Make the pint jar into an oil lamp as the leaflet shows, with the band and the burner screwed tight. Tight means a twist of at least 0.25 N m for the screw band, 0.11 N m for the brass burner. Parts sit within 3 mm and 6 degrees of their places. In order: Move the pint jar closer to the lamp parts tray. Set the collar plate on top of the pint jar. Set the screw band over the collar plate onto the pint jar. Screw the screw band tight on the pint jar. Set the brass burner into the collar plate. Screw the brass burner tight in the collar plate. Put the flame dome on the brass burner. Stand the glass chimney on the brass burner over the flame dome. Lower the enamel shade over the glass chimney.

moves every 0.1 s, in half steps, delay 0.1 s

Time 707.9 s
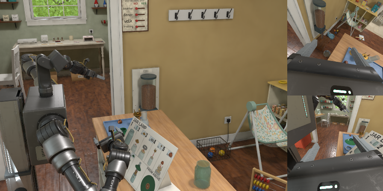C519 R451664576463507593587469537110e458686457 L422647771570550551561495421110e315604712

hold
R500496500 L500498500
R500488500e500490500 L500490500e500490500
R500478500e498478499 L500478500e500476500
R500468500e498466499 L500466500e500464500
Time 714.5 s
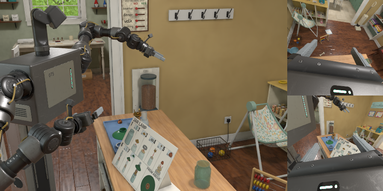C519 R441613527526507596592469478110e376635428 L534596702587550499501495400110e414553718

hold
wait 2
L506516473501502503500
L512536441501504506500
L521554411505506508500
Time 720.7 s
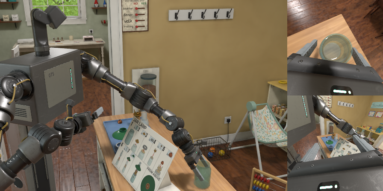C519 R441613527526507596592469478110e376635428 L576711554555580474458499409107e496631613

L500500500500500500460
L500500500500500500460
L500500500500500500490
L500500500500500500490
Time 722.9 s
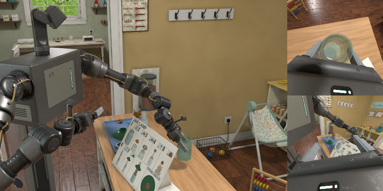C519 R441613527526507596592469478110e376635428 L557697599559580489484499401082e489629665

L453508613500482500500
L457512601500484500500
L465514584500486500500
L476520559500490500500
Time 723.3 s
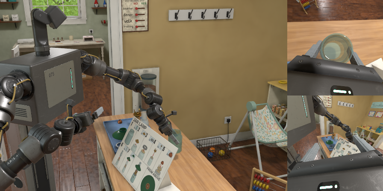C519 R441613527526507596592469478110e376635428 L548699622560580497497499400082e480625683

L487522532500494500500
L493516515
hold
hold
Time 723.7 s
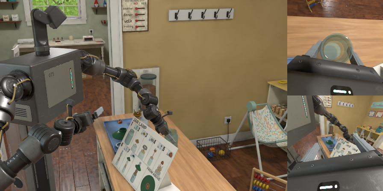C519 R441613527526507596592469478110e376635428 L544703631560580500502499400082e476624688

hold
L500520500
L500538500503500499500
L499538502
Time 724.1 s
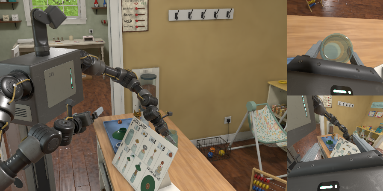C519 R441613527526507596592469478110e376635428 L544706631560580500502499400082e476625687

L499522502
L498510499
hold
hold
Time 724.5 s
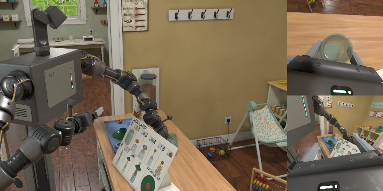C519 R441613527526507596592469478110e376635428 L545711631560580501502500400082e476628686

hold
hold
L500500500500500500528
hold
hold
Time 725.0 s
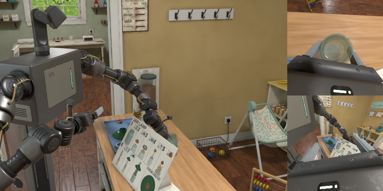C519 R441613527526507596592469478110e376635428 L544711631560580501502500400090e476628686

hold
hold
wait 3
L490472501
L480442501
